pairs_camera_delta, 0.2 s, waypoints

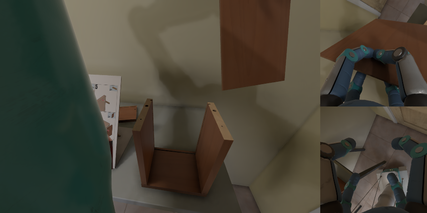R 474 85 -65, 31 44 85, -43 86 -29, 70, tips 0 -42 123, 42 0 124, 0 42 123, -42 0 123. L 176 -229 206, 52 80 29, -42 53 -73, 0, tips 0 7 120, 8 0 122, 0 -7 122, -7 0 122. Base. Head 57 32. Camera 375, 0 -85 -53

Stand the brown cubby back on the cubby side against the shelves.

R: position x=+0 y=+0 z=+0 rotation rx=+0.0 ry=+0.4 rz=+0.2 grip=-1 thumb thumb_x=+0 thumb_y=-1 thumb_z=+0 index index_x=+0 index_y=+0 index_z=+0 middle middle_x=+0 middle_y=+0 middle_z=+0 ring ring_x=+0 ring_y=+0 ring_z=+0 | L: position x=-10 y=+2 z=-3 rotation rx=+7.4 ry=+12.9 rz=+9.6 grip=-1 thumb thumb_x=+0 thumb_y=-24 thumb_z=-21 index index_x=-32 index_y=-10 index_z=-29 middle middle_x=-1 middle_y=+32 middle_z=-27 ring ring_x=+31 ring_y=-9 ring_z=-25 | base forward=+0 left=+0 turn_left=+0.0 | head pan=+0.0 tilt=+0.1
